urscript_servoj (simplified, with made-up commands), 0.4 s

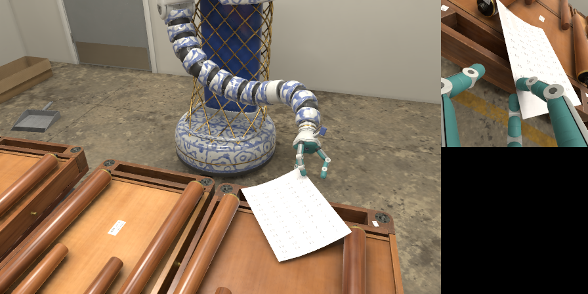R joints -44 18 -17 14 110 25 -34, 708 496 144, 87 12 -47, 11 -99 -5, 41, tips 0 -54 146, 10 6 146, -18 10 147. Torso joints 30. Camera 1622 521 834, -79 -27 -55, -31 95 -2
servoj([-0.7644, 0.3115, -0.2918, 0.2391, 1.9132, 0.4283, -0.5862])
rq_move(181)
set_thumb([0.000, -0.054, 0.146])
set_index([0.010, 0.006, 0.146])
set_middle([-0.018, 0.010, 0.147])
set_torso([0.030])

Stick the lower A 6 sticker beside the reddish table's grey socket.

servoj([-0.7692, 0.3165, -0.2928, 0.2332, 1.9115, 0.4311, -0.5703])
rq_move(180)
